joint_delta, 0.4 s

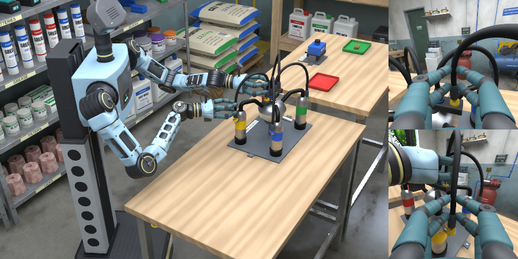R joints 28 11 -64 108 -47 -62 154, 540 55 203, 98 19 -2, 19 -98 8, 7, tips 19 -11 132, 19 12 131, -19 11 130, -19 -15 131. L joints 33 27 -35 104 -10 -35 134, 668 115 271, 97 -26 1, -26 -96 -6, 6, tips 19 12 131, 19 -10 131, -19 -11 130, -19 14 130. Torso joints 660. Base. Camera 608 -1632 1179, -12 84 -54, 99 11 -5

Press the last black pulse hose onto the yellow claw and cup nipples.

R491502494473480518530493t499534476i500455462m500458465r500545464 L481490502480474524511494t500458465i500551440m500549445r500449447 B500500500
